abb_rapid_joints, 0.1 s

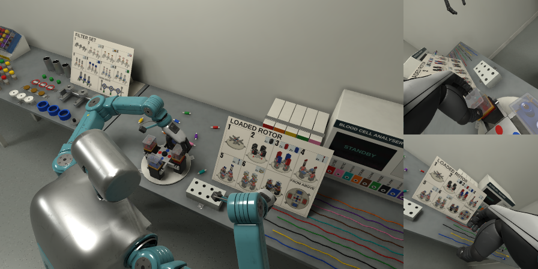R joints 140 77 -68 115 -81 109 -141, 399 -371 311, 0 0 -100, 100 0 0, 51, tips 15 14 124, 21 79 125, 4 80 125. L joints 105 42 -70 111 98 -72 -1, 483 78 147, 1 0 -100, -32 95 -1, 34, tips 15 -22 124, 21 -71 125, 4 -71 125. Torso joints 186. Base. Camera 2 -539 1092, 48 48 -74, 70 -71 0
T_ROB_R: MoveAbsJ [140.0,76.9,-67.8,114.6,-81.2,109.4,-140.9], vmax, fine, tool0;
T_ROB_R: g_MoveTo 50.7;
T_ROB_R: Set_thumb [15.0,14.0,124.3];
T_ROB_R: Set_index [21.3,79.3,125.0];
T_ROB_R: Set_middle [3.7,80.1,125.2];
T_ROB_L: MoveAbsJ [104.9,41.6,-69.8,111.0,98.3,-71.8,-0.6], vmax, fine, tool0;
T_ROB_L: g_MoveTo 33.8;
T_ROB_L: Set_thumb [15.1,-22.4,124.2];
T_ROB_L: Set_index [20.7,-71.0,125.2];
T_ROB_L: Set_middle [4.2,-71.4,125.4];
Set_torso [185.9];
Set_base [0.0,0.0,0.0];

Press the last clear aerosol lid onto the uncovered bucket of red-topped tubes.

T_ROB_R: g_MoveTo 50.6;
T_ROB_R: Set_thumb [15.1,13.9,124.3];
T_ROB_R: Set_index [21.6,79.6,125.0];
T_ROB_R: Set_middle [3.8,80.6,125.2];
T_ROB_L: MoveAbsJ [104.2,41.7,-69.7,110.8,98.4,-71.2,-1.5], vmax, fine, tool0;
T_ROB_L: g_MoveTo 18.7;
T_ROB_L: Set_thumb [16.9,-53.6,114.1];
T_ROB_L: Set_index [20.1,-50.1,119.1];
T_ROB_L: Set_middle [4.0,-58.5,121.4];
Set_base [0.1,0.1,0.0];
